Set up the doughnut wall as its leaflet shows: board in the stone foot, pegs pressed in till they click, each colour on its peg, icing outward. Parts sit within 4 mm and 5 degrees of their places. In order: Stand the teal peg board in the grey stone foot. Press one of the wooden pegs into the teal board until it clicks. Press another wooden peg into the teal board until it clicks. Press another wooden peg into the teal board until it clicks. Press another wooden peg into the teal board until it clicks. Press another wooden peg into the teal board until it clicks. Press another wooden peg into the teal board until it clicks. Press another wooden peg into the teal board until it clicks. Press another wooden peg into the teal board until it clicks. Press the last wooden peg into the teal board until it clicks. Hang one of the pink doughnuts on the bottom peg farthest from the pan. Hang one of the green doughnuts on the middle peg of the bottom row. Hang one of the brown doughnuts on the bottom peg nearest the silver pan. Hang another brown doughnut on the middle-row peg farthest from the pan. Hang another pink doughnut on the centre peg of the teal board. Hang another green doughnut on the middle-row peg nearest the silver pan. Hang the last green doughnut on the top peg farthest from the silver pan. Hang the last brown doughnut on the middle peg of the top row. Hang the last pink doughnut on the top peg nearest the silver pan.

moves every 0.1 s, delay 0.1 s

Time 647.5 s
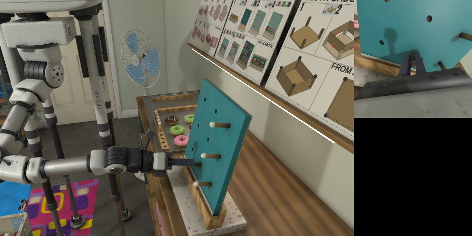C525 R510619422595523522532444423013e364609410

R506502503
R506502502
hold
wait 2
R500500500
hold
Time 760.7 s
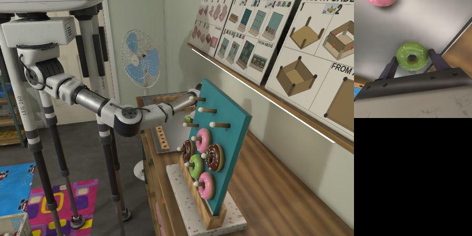C525 R527652511500600499579500438078e456598457

R500500500500500500497
hold
R500499500
R500495500
R500488500
R498477499501500498500
R494468496501500496500
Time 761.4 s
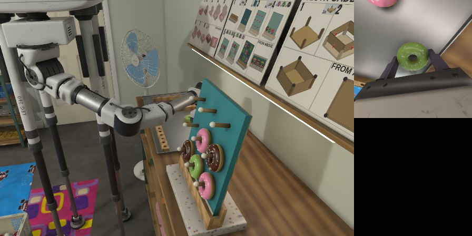C525 R527649511500600499579500438077e456597456

R487461491502500492500
R481457485504500487500
R477457477505500482500e469510454
R475459471506500478500
R475463466506500477500
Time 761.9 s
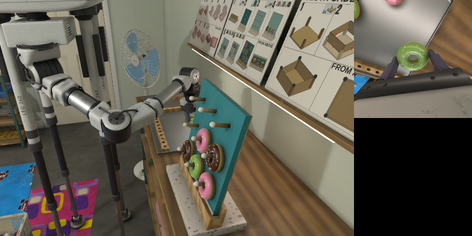C525 R518626503524597505577484438077e442599434

R476465462506499477500
R477468458507499477500
R477471455507499476500
R478473454506500476500e423533479
R480474452506500477500e420536492
